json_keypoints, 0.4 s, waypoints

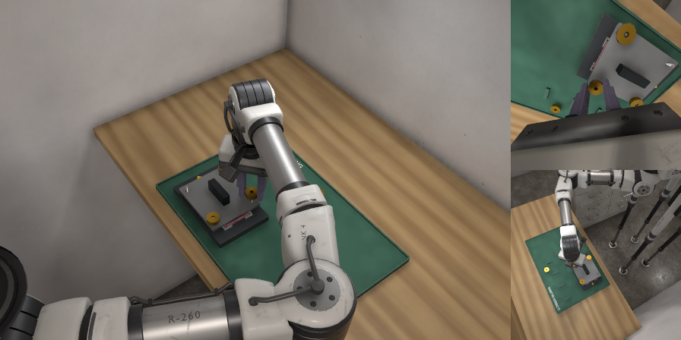R 665 247 64, 0 0 -100, -79 61 0, 25. Base. Camera 399 -345 819, 29 62 -73, 91 -41 1
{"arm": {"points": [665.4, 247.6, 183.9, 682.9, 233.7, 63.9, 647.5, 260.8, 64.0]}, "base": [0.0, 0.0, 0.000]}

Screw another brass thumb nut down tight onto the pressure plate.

{"arm": {"points": [665.3, 247.5, 179.2, 680.4, 235.4, 59.2, 649.7, 258.9, 59.2]}, "base": [-0.1, -0.1, 0.000]}
